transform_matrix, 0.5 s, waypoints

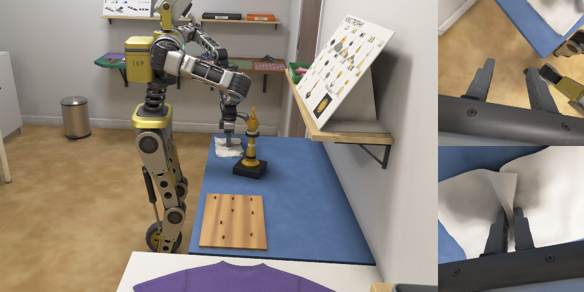R 317 -31 16, 0 0 -100, -6 -100 0, 10. L 318 205 171, 18 -29 -94, -86 -51 0, 43. Base. Camera 204 -1715 751, 4 91 -41, 100 -3 2
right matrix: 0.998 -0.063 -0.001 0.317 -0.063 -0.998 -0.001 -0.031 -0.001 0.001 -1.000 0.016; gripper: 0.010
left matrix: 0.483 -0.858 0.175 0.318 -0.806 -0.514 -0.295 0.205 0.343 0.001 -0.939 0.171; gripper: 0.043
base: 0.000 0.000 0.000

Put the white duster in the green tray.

right matrix: 0.954 0.272 0.128 0.335 0.269 -0.962 0.039 -0.045 0.134 -0.003 -0.991 0.203; gripper: 0.005
